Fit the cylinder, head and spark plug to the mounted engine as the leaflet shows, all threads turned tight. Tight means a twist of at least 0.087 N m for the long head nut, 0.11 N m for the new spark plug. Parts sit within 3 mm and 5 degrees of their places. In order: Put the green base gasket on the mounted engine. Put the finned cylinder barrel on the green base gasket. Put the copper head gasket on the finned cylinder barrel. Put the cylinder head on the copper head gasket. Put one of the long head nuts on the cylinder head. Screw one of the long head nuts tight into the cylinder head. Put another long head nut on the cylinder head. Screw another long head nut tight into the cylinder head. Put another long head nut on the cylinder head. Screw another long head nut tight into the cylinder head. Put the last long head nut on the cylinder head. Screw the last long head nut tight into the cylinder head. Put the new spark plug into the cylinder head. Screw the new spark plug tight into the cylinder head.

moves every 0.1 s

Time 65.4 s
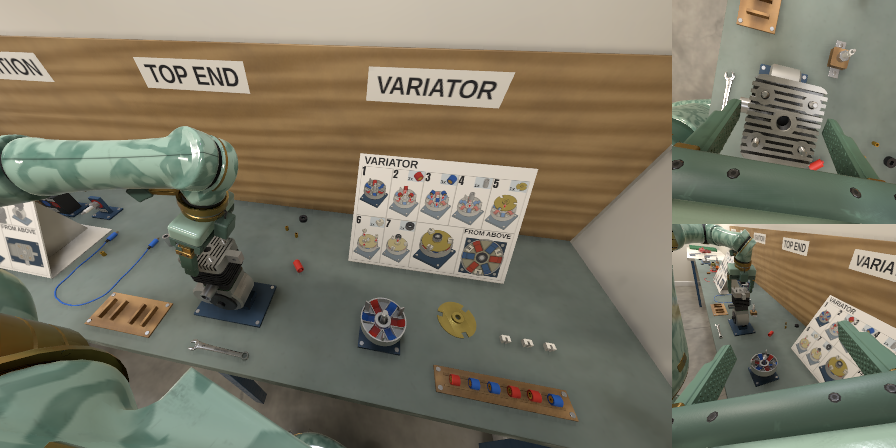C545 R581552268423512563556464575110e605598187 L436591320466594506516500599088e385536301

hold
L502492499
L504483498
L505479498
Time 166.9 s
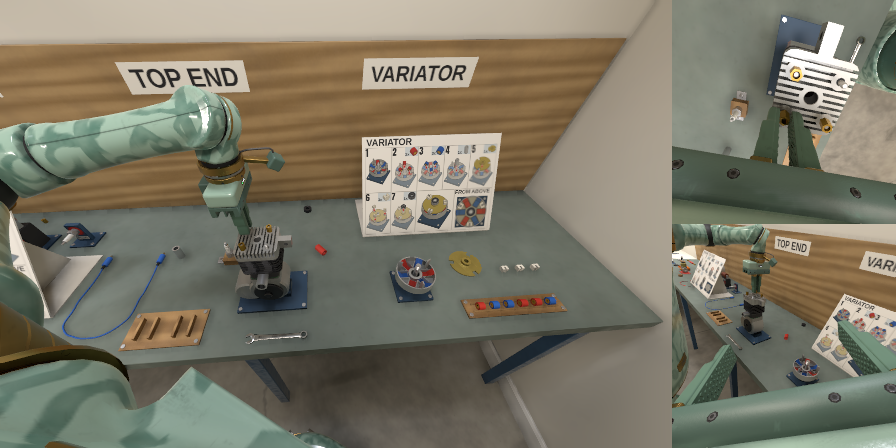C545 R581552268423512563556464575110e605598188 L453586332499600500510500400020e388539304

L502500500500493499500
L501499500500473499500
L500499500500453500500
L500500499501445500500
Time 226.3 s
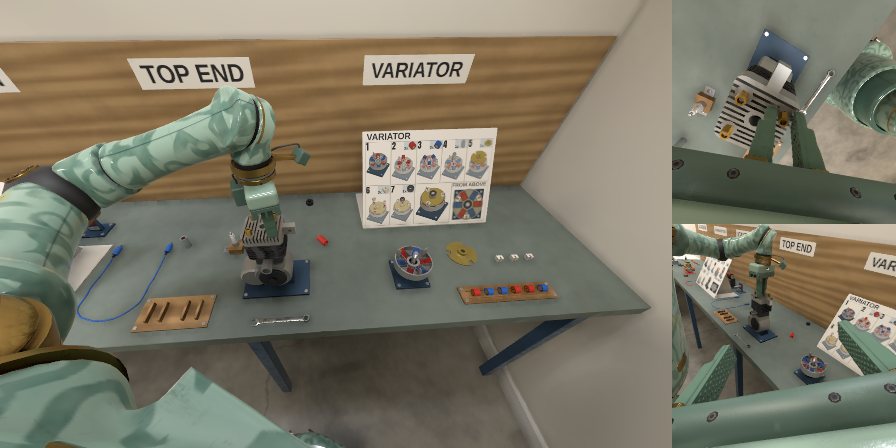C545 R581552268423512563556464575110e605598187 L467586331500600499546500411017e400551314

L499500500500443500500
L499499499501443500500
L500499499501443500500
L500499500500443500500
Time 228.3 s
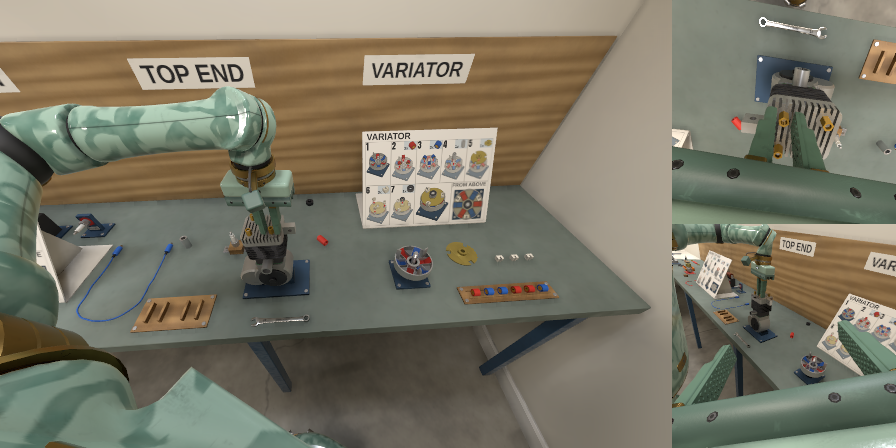C545 R581552268423512563556464575110e605598187 L467586331500600500401500489017e397534313

L499499500500467500500
hold
hold
L500500499500500500500
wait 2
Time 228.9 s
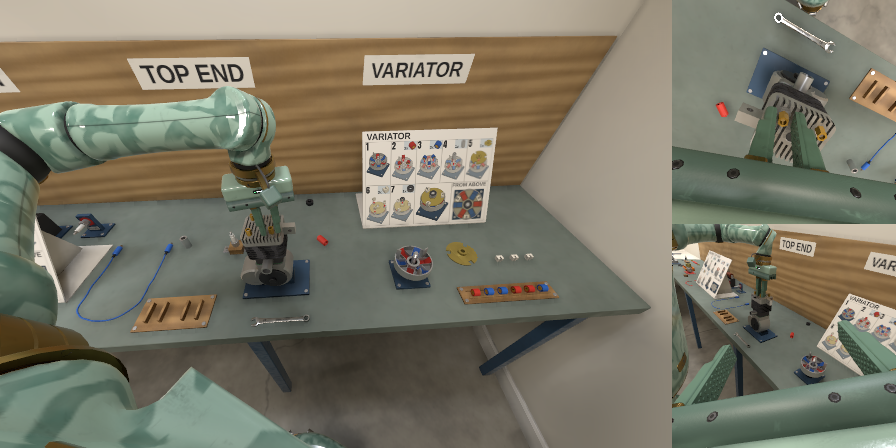C545 R581552268423512563556464575110e605598187 L467586331500600499405500470017e397533313

L500499500500501500483
L500499500500505500500
L500500500500525500500
L500500499500546500500
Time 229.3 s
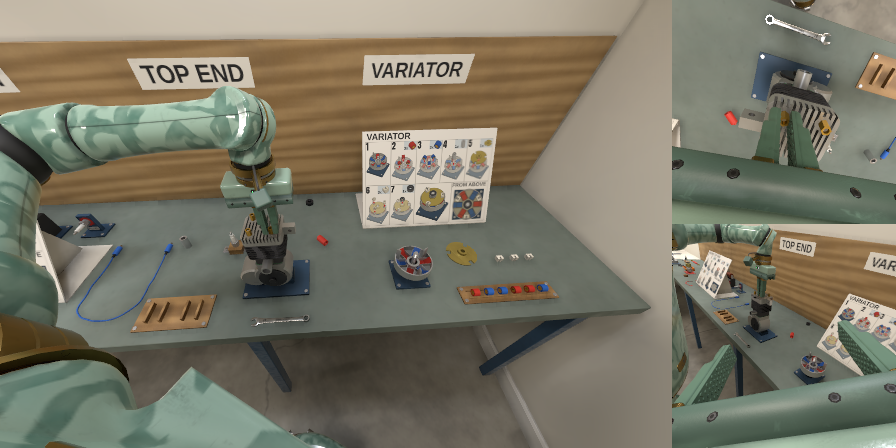C545 R581552268423512563556464575110e605598187 L467586331500600500401500486009e397533313

L500500499500555500500
L500500499500557500500
L500500499500557500500
L500500499500557500500
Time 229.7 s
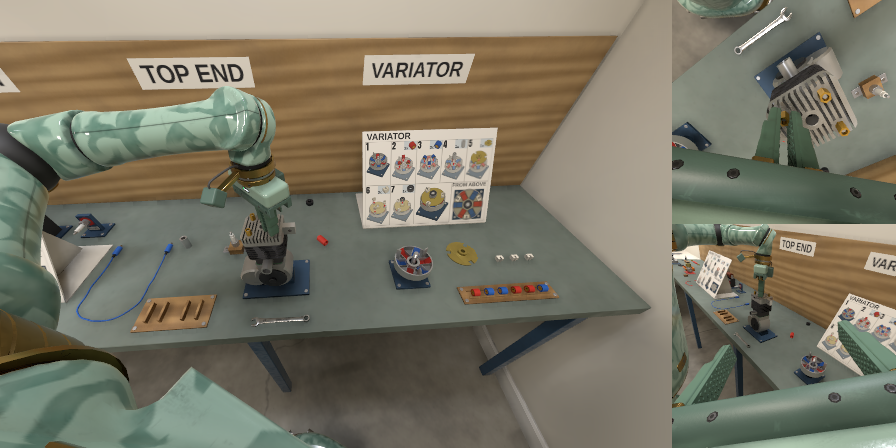C545 R581552268423512563556464575110e605598187 L467586331500600500424500565009e397536313

L500500499500557500500
L500500499500558500500
L500500499500558500500
L500500499500557501500
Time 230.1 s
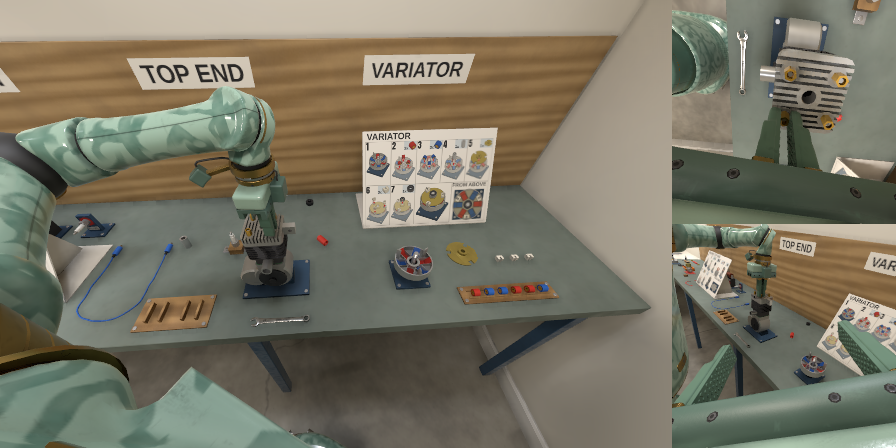C545 R581552268423512563556464575110e605598187 L467586331500600500513500599009e397539313

L500500499500557501500
L500500499500557500500
L500500499499557500500
L500500499499557500500
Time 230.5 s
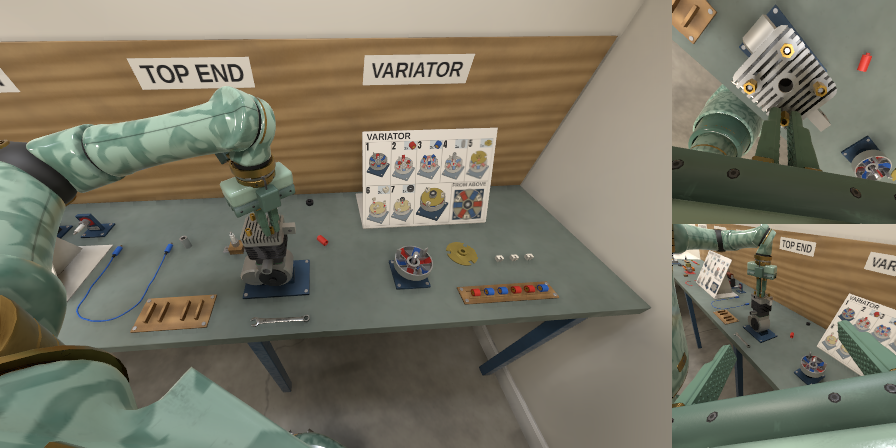C545 R581552268423512563556464575110e605598187 L467586331500600500584500555009e398543313

L500500499500557500500
L500500500500557500500
L500500499500557500500
L500500499500557500500
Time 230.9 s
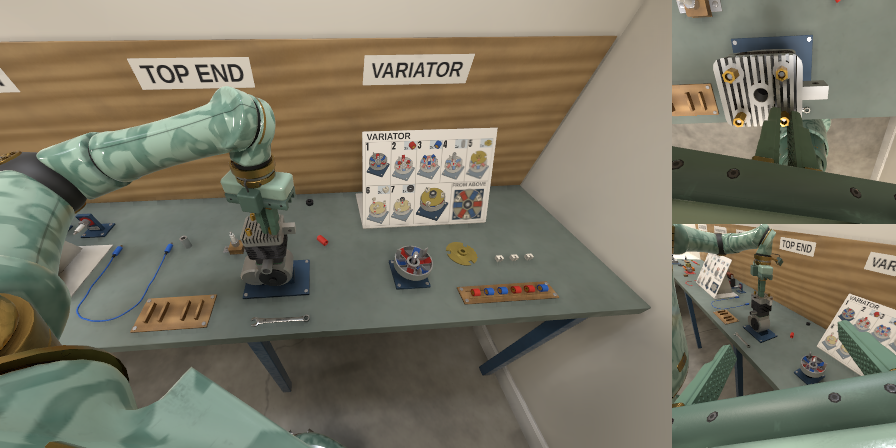C545 R581552268423512563556464575110e605598187 L466586331500600500596500471009e399546313

L500500499500557500500
L500500499500557500500
L500500499500557500500
L500500499500557500500
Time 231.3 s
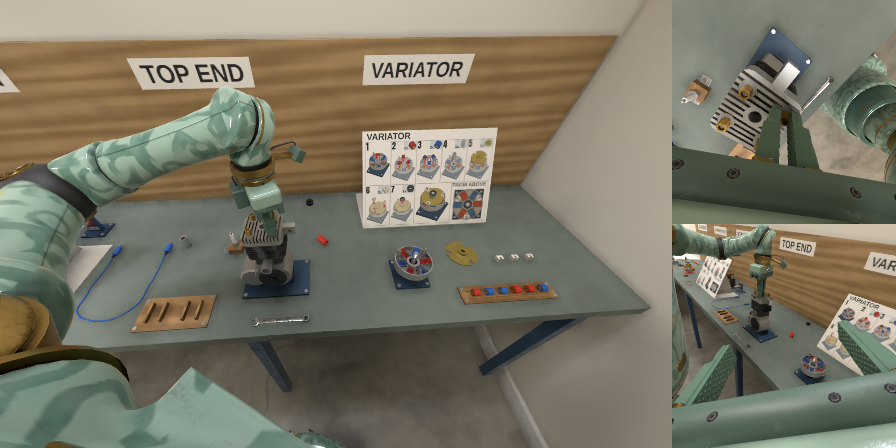C545 R581552268423512563556464575110e605598187 L466586331500600500540500408009e400550313

L500500499500557500500
L500500499500553500500
L500500499500533500500
hold
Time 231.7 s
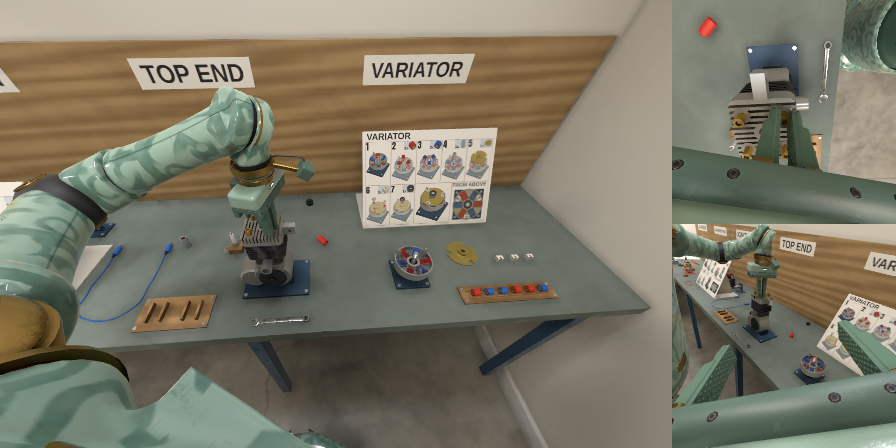C545 R581552268423512563556464575110e605598187 L466586331500600500480500402009e401554313

hold
L500500499500500500500
L500500499500500500510
L500500499500499500508
L500500500500494500500
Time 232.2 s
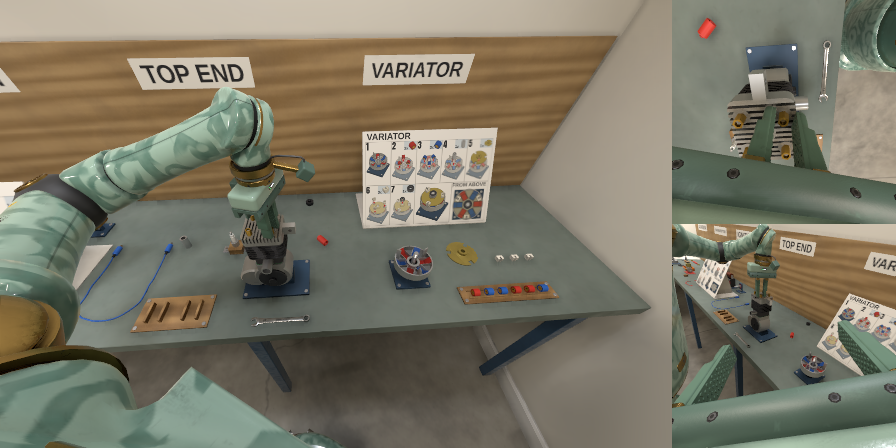C545 R581552268423512563556464575110e605598187 L467586331500600500480500402017e401555314

L500499500500474500500
L500499500500454500500
L500499500500445500500e497491500
L499499500500443500500
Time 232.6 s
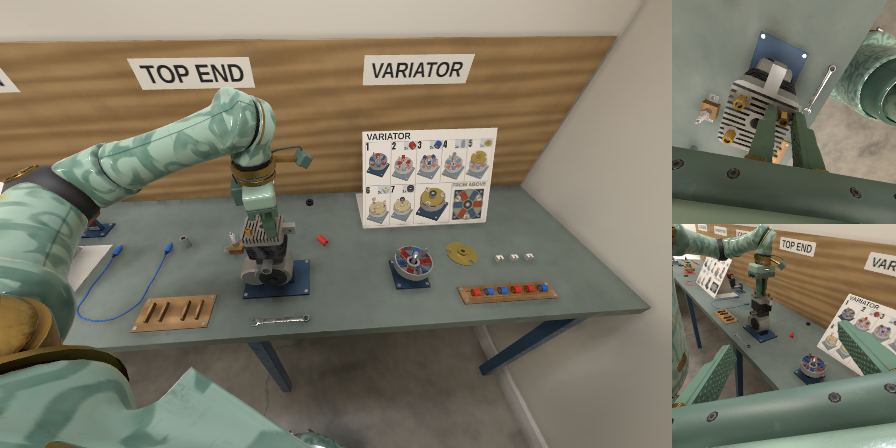C545 R581552268423512563556464575110e605598187 L467586331500600500537500407017e400551314

L500500500500443500500
L500500500500443500500
L500499499500443500500
L499499499501443500500
